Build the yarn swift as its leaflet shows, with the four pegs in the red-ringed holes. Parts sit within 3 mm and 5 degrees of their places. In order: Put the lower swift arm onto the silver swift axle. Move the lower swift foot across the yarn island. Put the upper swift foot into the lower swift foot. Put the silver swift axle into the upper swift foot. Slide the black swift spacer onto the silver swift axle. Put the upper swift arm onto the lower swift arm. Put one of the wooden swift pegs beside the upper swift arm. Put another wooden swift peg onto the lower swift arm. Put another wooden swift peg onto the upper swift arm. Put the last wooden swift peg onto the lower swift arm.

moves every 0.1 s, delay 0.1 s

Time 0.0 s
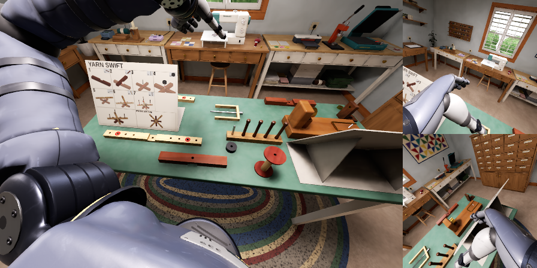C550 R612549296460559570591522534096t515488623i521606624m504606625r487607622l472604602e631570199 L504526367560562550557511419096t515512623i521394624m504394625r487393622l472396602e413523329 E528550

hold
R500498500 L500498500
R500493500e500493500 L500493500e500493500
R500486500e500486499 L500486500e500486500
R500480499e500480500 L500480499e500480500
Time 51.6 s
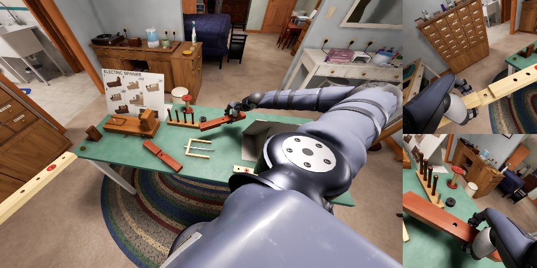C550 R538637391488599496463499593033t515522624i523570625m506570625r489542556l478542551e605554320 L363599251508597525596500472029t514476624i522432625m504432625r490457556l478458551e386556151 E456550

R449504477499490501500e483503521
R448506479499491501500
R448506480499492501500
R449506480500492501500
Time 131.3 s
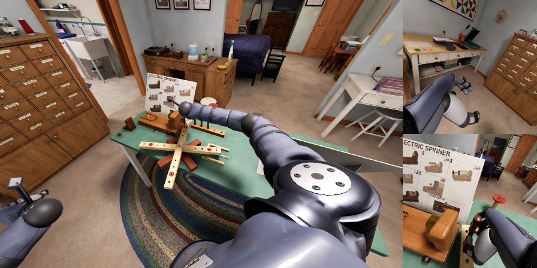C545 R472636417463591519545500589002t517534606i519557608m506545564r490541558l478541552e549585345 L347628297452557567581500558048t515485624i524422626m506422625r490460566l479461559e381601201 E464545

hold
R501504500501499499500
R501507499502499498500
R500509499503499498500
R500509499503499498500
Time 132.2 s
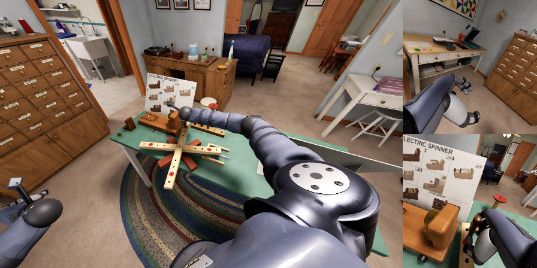C545 R473640417466591522544495590002t518534606i519557608m506545564r490542557l478541552e548587344 L347628297452557567581500558048t515485624i524422626m506422625r490460566l479461559e381601201 E464545

R501509500
R502508500
R502506499
hold
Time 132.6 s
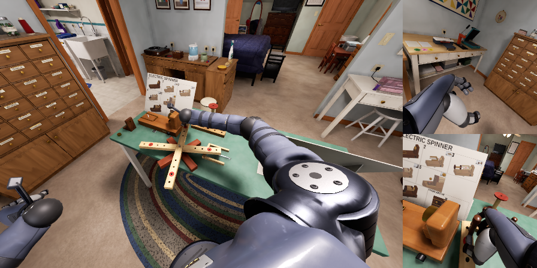C545 R473644417466591522544495590002t518534606i519557608m506545564r490542557l478541552e548588344 L347628297452557567581500558048t515485624i524422626m506422625r490460566l479461559e381601201 E464545

R500501500
hold
hold
hold
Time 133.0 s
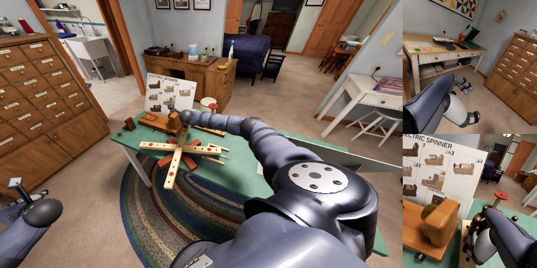C545 R473645417466591522544495590002t518534606i519557608m506545564r490542557l478541552e548589343 L347628297452557567581500558048t515485624i524422626m506422625r490460566l479461559e381601201 E464545

Rt500501499i500498499
Rt501500500i500499500
Rt500498500i500502500
Rt500496501i500503500
Rt500496500i500504499
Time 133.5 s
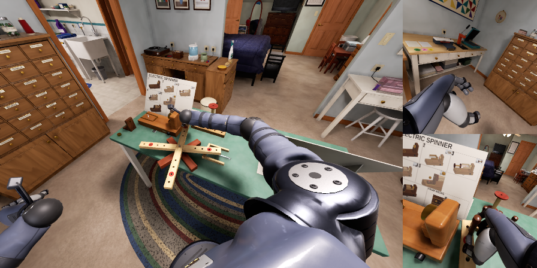C545 R473645417466591522544495590003t519533607i519558608m506545564r490542557l478541552e548589343 L347628297452557567581500558048t515485624i524422626m506422625r490460566l479461559e381601201 E464545

Rt499493500i499509500m500499503r500500502l500499502
Rt499496500m500499505l501498503
Rt499498500i499505500m500500506r500498506l501498503
Rm500500506r500499504l501498503
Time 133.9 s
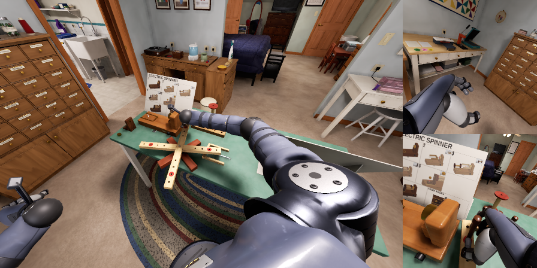C545 R473645417466591522544495590014t518526607i518566608m506544567r490542559l478540553e548589343 L347628297452557567581500558048t515485624i524422626m506422625r490460566l479461559e381601201 E464545

Rm500500505r500500504l501499503
R502494498r500500502l500500502
R506485496r500500502l500500502
R512478494501500501500r500500502
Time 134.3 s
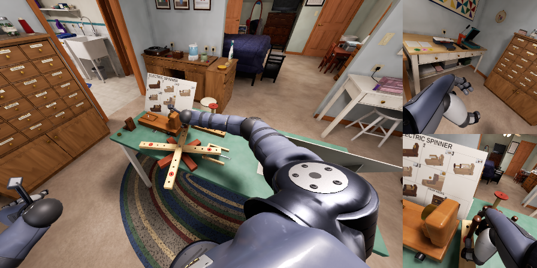C545 R473644416466591522544495590015t517526607i517568608m506544573r490541564l479539557e549588343 L347628297452557567581500558048t515485624i524422626m506422625r490460566l479461559e381601201 E464545

R519474492501499502500r500500502l500500502
R530478490501497503500
R541485488501495506500r500499501
R548492487501494508500
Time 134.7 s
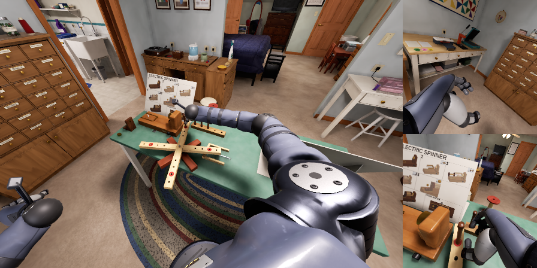C545 R481634413463590523542494591015t517526607i517568608m506544574r490541566l479539559e561584343 L347628297452557567581500558048t515485624i524422626m506422625r490460566l479461559e381601201 E464545

R550493487501494508500
R549494488502493508500
R549496491502492509500
R545502497502491511500
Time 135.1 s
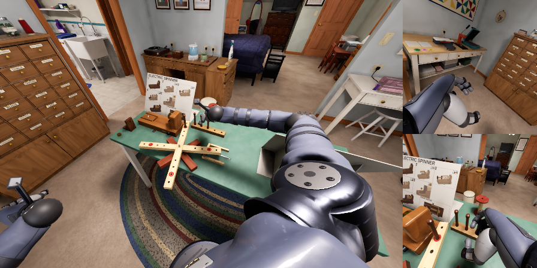C545 R502631408451585521534496594015t517526607i517568608m506544574r490540566l479539560e586576335 L347628297452557567581500558048t515485624i524422626m506422625r490460566l479461559e381601201 E464545

R539509505502490513500
R530517514501489513500
R519524522500489513500
R508525523500491512500
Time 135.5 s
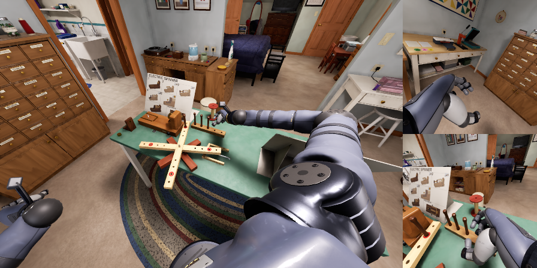C545 R518634409434574515521499598015t517526607i517568608m506544574r490540566l479539560e598569327 L347628297452557567581500558048t515485624i524422626m506422625r490460566l479461559e381601202 E464545

R500520521501494509500
R497515519501495507500
R497514518501496506500
R498514517501496505500
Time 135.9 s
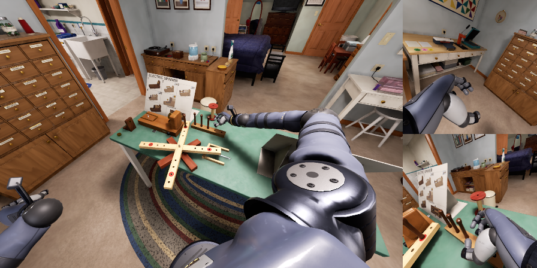C545 R519643418423563507510501600015t517526607i517568608m506544574r490540566l479539560e590571333 L347628297452557567581500558048t515485624i524422626m506422625r490460566l479461559e381601201 E464545

R498517514500496504500
R498512512500497504500
R498507506
R499503502
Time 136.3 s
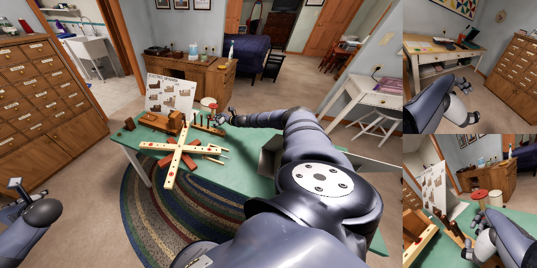C545 R518648424418558503504500600015t517526607i517568608m506544574r490540566l479539560e579575339 L347628297452557567581500558048t515485624i524422626m506422625r490460566l479461559e381601201 E464545

R500500500500500500500
hold
hold
hold
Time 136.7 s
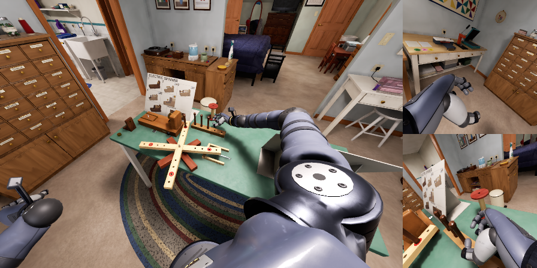C545 R518649425418557503504500600015t517526607i517568608m506544574r490540566l479539560e578576339 L347628297452557567581500558048t515485624i524422626m506422625r490460566l479461559e381601201 E464545

R492505499
R483510499
R480513499
R482512501
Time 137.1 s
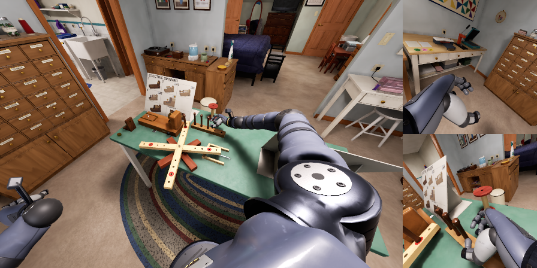C545 R513651425418557503504500600015t517526607i517568608m506544574r490540566l479539560e576578340 L347628297452557567581500558048t515485624i524422626m506422625r490460566l479461559e381601201 E464545

R489508500
hold
hold
hold
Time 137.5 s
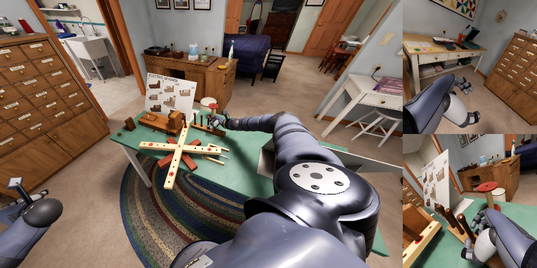C545 R510654425418557503504500600015t517526607i517568608m506544574r490540566l479539560e572581341 L347628297452557567581500558048t515485624i524422626m506422625r490460566l479461559e381601201 E464545

Rt500504500i500496500
Rt500505500i500495500
Ri500495500
Ri500495500
